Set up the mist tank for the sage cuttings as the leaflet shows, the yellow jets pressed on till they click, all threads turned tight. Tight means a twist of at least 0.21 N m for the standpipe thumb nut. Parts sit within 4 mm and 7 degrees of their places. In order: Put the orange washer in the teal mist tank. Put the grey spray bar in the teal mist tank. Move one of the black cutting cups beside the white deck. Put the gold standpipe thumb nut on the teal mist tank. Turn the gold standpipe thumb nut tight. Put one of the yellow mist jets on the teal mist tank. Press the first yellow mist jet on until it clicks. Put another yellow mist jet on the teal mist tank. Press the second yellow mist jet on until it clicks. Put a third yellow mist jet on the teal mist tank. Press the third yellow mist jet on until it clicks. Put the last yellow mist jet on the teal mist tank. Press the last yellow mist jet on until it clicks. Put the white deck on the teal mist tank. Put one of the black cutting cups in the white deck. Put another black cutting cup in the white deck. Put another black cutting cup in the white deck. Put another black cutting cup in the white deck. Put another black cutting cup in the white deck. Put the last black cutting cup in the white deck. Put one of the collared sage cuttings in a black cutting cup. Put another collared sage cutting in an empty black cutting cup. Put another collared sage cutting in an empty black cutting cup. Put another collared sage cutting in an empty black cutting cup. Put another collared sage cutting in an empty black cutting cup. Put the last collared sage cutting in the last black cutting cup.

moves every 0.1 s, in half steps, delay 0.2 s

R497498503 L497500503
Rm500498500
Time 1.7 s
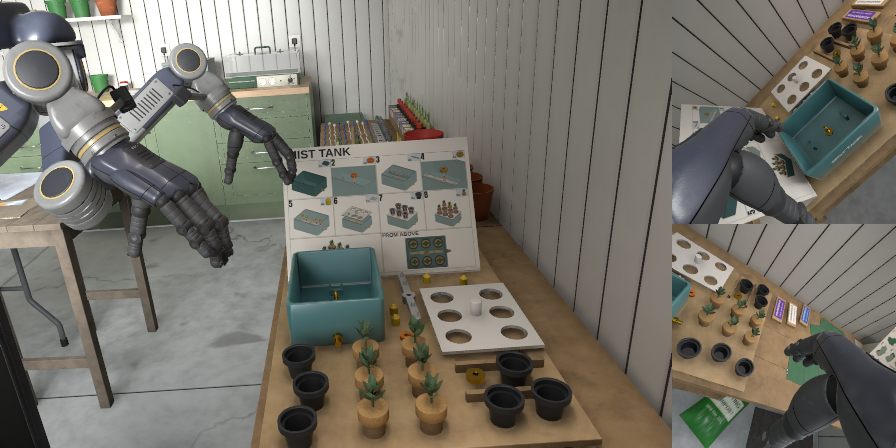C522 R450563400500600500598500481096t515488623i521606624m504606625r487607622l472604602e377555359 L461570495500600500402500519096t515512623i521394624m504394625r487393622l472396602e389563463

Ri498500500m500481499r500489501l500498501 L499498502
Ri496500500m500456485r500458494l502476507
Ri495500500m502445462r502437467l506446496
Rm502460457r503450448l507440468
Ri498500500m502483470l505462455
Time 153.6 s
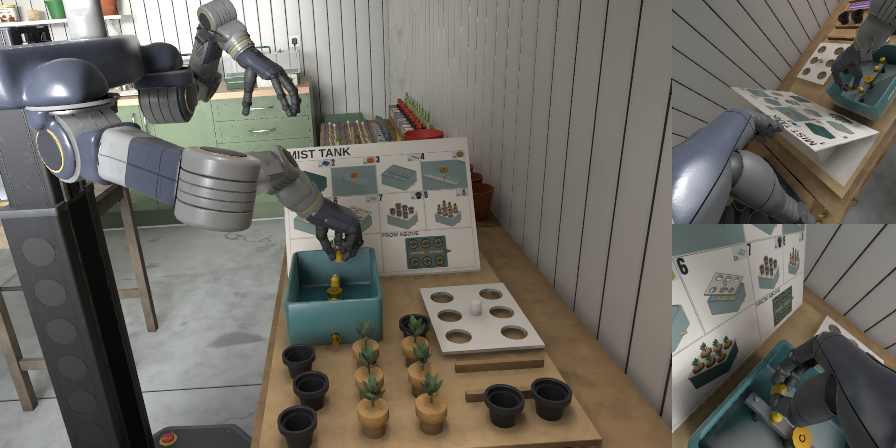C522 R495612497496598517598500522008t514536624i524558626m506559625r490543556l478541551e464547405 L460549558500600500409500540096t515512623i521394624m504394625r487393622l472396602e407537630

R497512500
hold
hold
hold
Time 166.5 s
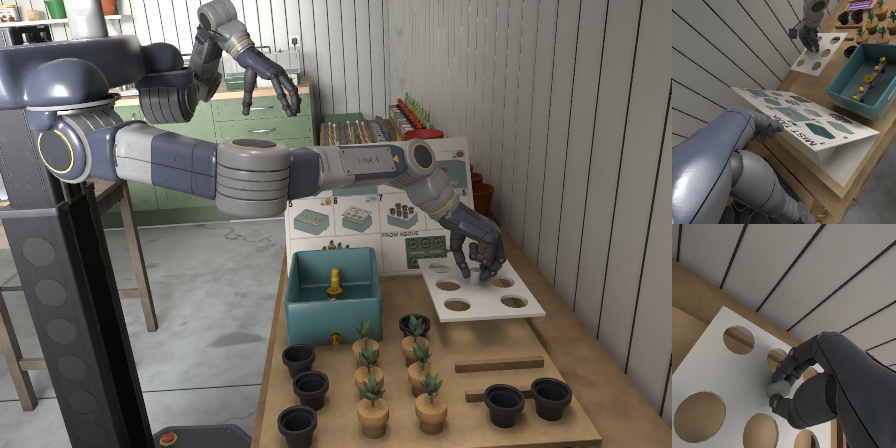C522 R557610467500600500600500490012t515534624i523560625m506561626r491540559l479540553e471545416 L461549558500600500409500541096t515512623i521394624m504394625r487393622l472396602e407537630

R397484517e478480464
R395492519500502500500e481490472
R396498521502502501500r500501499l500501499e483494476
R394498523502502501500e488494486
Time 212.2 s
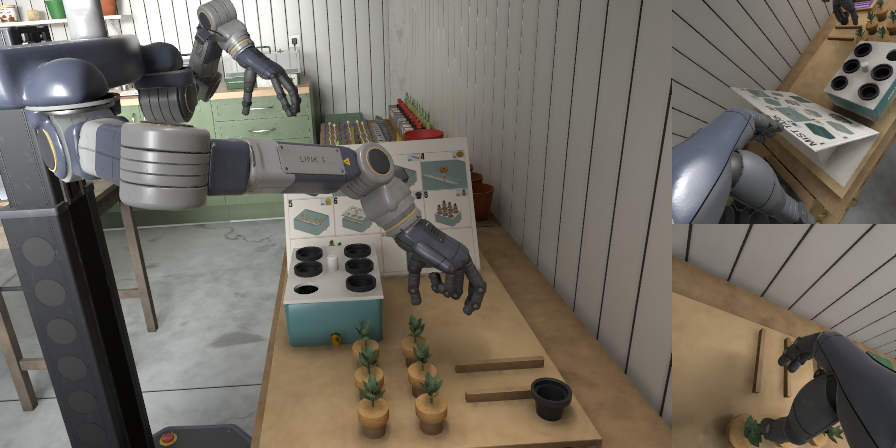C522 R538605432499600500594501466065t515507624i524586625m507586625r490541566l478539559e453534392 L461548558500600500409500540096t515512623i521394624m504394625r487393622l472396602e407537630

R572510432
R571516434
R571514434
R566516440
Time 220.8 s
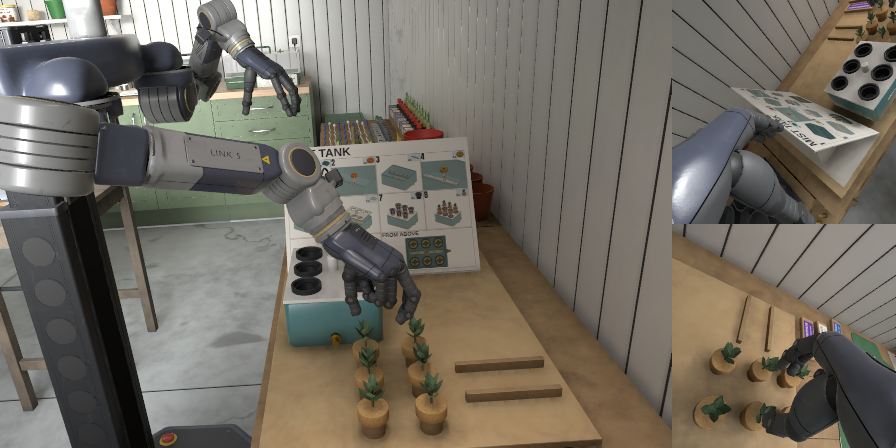C522 R513601419500600501595500469053t515513625i524580626m507581625r490541566l479539559e428525380 L460548558500600500409500541096t515512623i521394624m504394625r487393622l472396602e407537630

R544536435
R529558457498496499500
R512552479
R502528494e509518502
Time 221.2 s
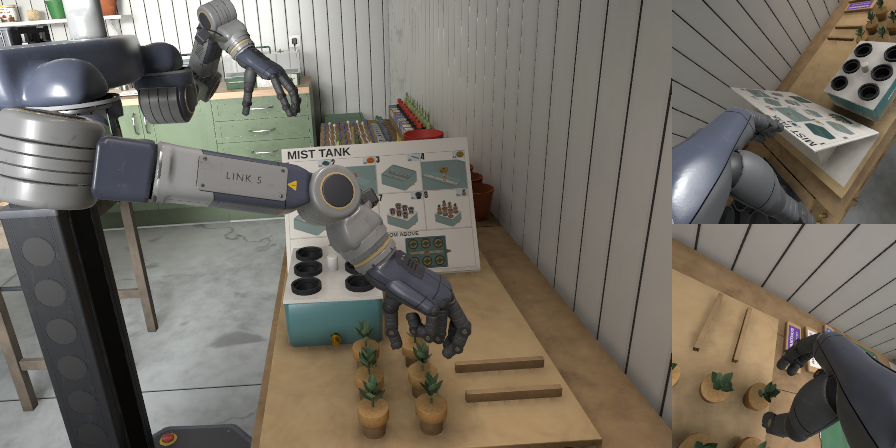C522 R525605402499600501596501473053t515513625i524580626m507581625r490541566l479539559e430529380 L460549558500600500409500541096t515512623i521394624m504394625r487393622l472396602e407537630

R499510502e506504502
Re500502500
hold
hold
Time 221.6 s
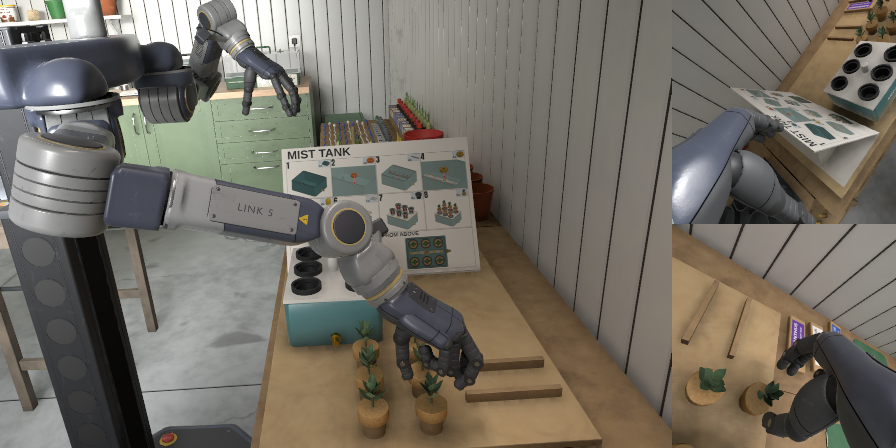C522 R527613399500600500597500475053t515513625i524580626m507581625r490541566l479539559e431534380 L460549558500600500409500541096t515512623i521394624m504394625r487393622l472396602e407537630

R497516500
R496536502
R497548503e509524502
R497550500501502498500t500505500i500496500m500496500
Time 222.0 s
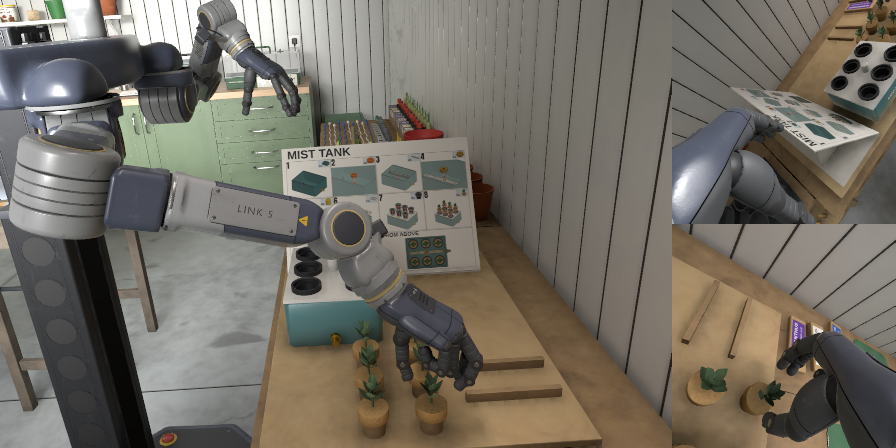C522 R527614399500600500597500474053t515513625i524580626m507581625r490541566l479539559e431536380 L460549558500600500409500541096t515512623i521394624m504394625r487393622l472396602e407537630

R497536500t500512500i500488500m500488500
R497520500500500500500m500488500
Rt501504499i500498499m500498499r500500499
Rt501508498i499499499m500500499r500500497l500500498
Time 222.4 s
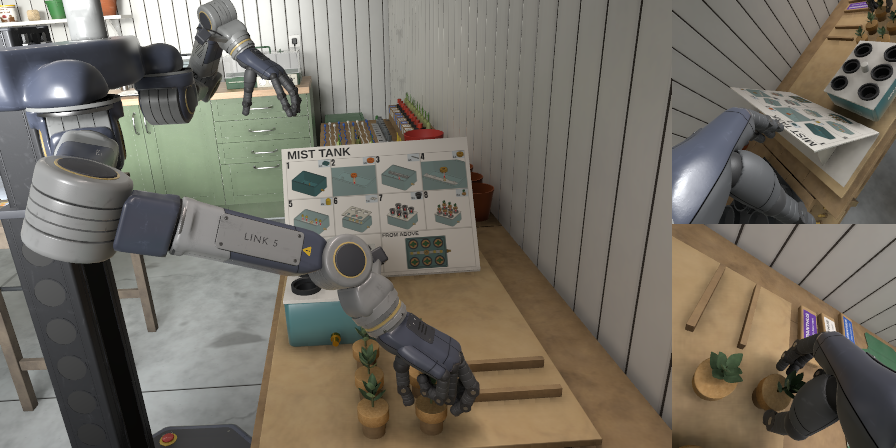C522 R526624399500600501596500474043t515518625i524576626m507576625r490541566l479539559e433542380 L461549558500600500409500541096t515512623i521394624m504394625r487393622l472396602e407537630

Rt501512498i499496499m500498499l501500497
Rt501510498m500496499r500500497
Rt501511498i499493499m500494499r500500497l501501497
hold
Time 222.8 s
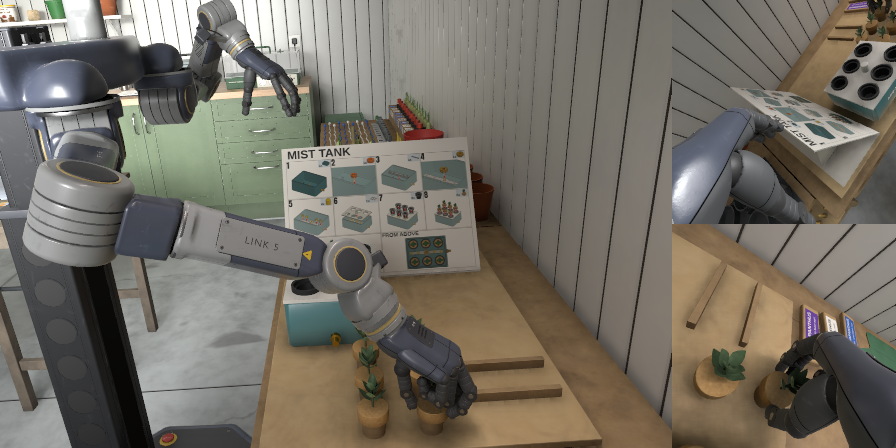C522 R526625399500600500597500474038t515522624i524574625m507574625r490540564l479539557e433542380 L460549558500600500409500541096t515512623i521394624m504394625r487393622l472396602e407537630

R499496502r500500497l500500498
R499478502l500500498
R499454502r500501497l500500498
R495426506e494454498
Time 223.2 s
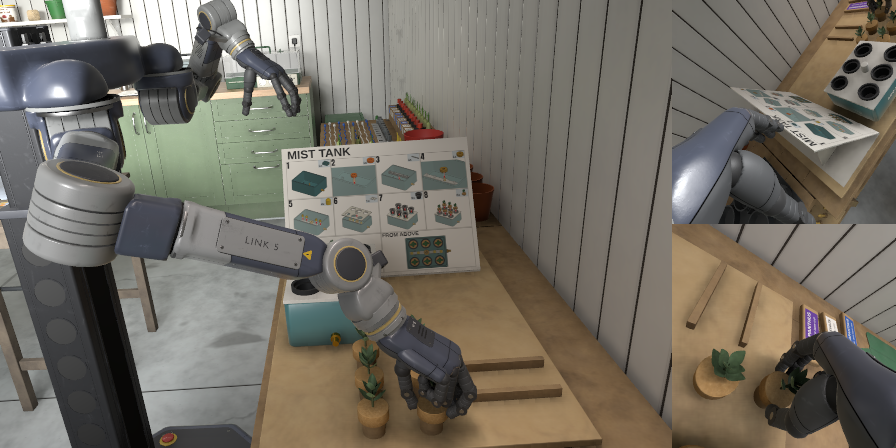C522 R526625399500600500597500474037t515522624i524573625m507573625r490540561l479540555e433542380 L460549558500600500409500541096t515512623i521394624m504394625r487393622l472396602e407537630

R495408516r500501498l500501498e493438499
R489412540500498500500e497444503
R483430566500496500500t500511498r500501498e502454507
R481454585500496500500e512466510
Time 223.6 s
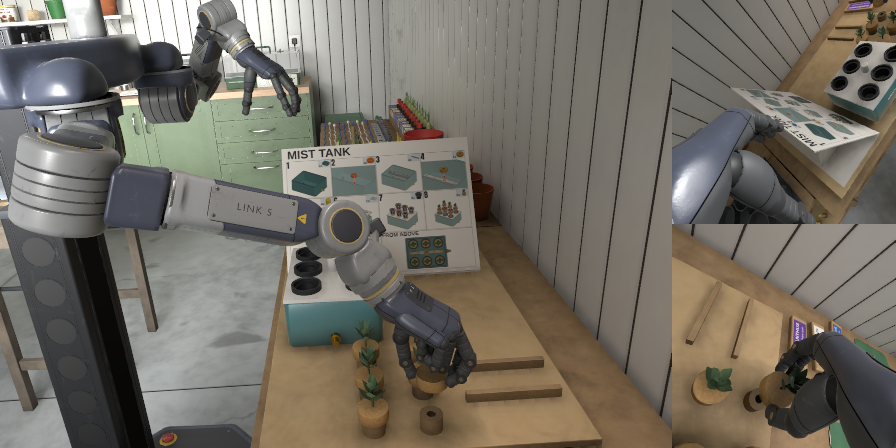C522 R526613400500600500597500474037t515522624i524573625m507573625r490541558l479540553e431533380 L461548558500600500409500541096t515512623i521394624m504394625r487393622l472396602e407537630

R479474593500494500500e523480513
R478486598500494500500e533492516
R478492601500494500500e541496520
R477494602e545496524
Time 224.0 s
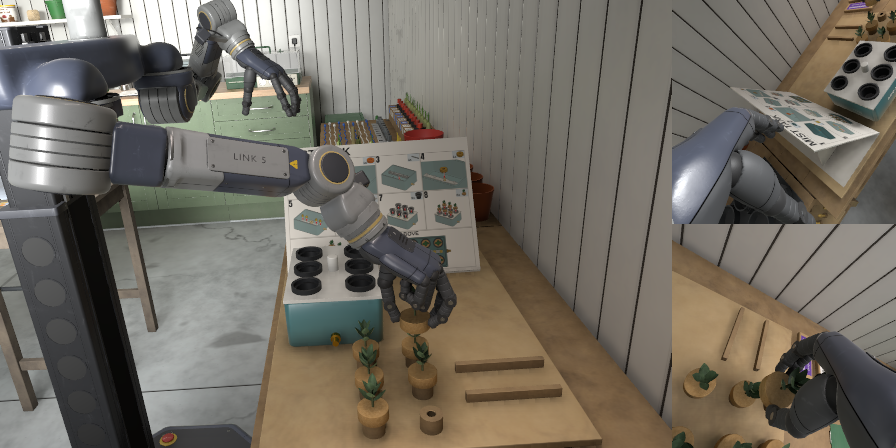C522 R523600416501600500597499477037t514522624i524573625m507573625r490542556l478541551e433525382 L460549558500600500409500540096t515512623i521394624m504394625r487393622l472396602e407537630

R475494601502496501500e550496530
R477492599502494501500e554498535
R477492599500494500500e555502537
R477494599500494500500e559502545
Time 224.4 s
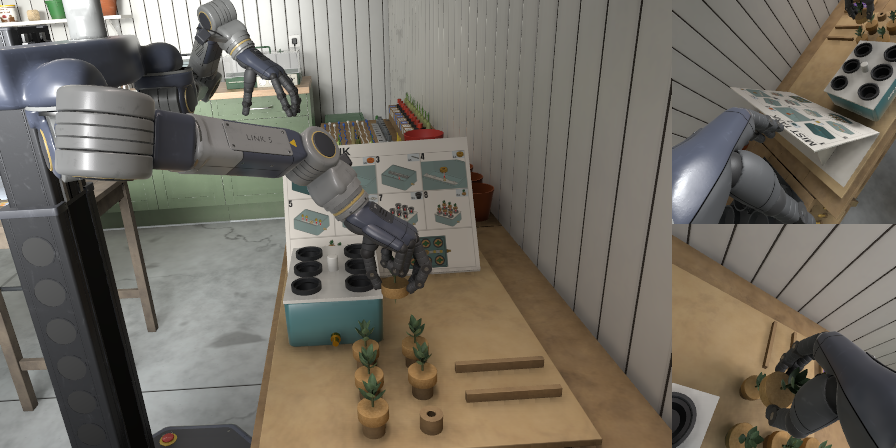C522 R518598441501600500598499481037t514522624i524573625m507573625r490542556l478541551e443524387 L460549558500600500409500541096t515512623i521394624m504394625r487393622l472396602e407537630

R477494599500494500500e560502550
R477492599500494500500e560504559
R477494599500494500500e560504566
R477494599500494500500e558504575
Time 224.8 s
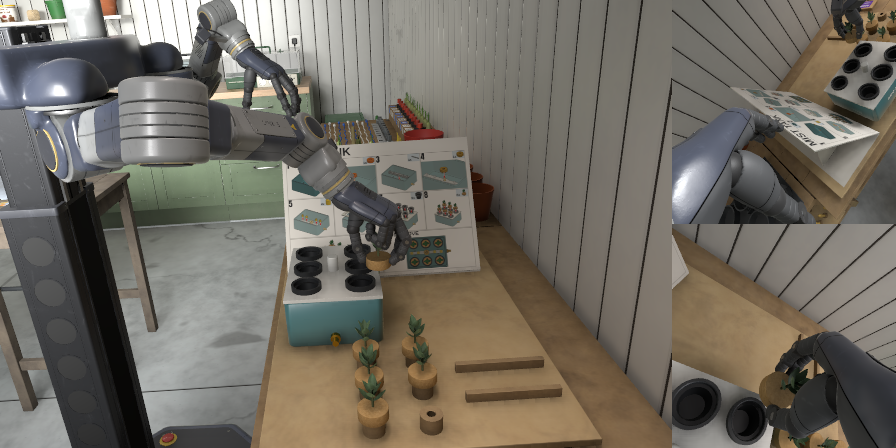C522 R513596463501600500599499485037t514522624i524573625m507573625r490542556l478541551e455524397 L460549558500600500409500541096t515512623i521394624m504394625r487393622l472396602e407537630

R477494599e554506577
R477498592502496501500e545508575
R480504579502494501500e535508569
R488510547e522514543
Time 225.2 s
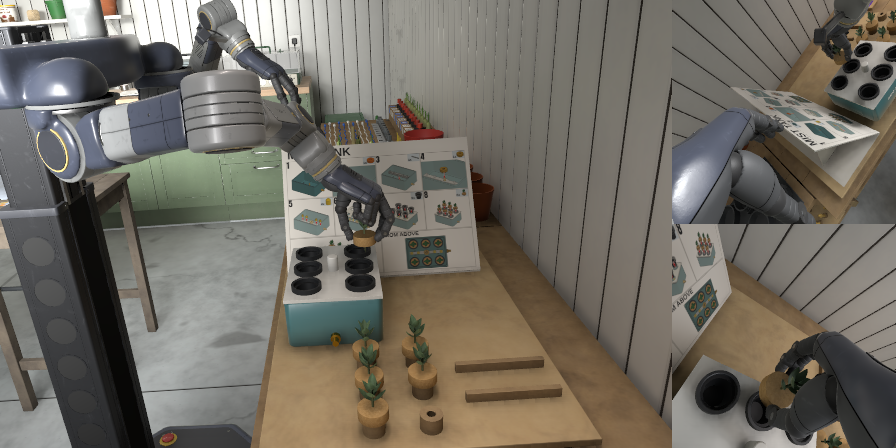C522 R508595485501600500599499489037t514522624i524573625m507573625r490542556l478541551e468525412 L460549558500600500409500541096t515512623i521394624m504394625r487393622l472396602e407537630

R495512516e509510520
R497508500e502504507
R498502496e500504500
hold
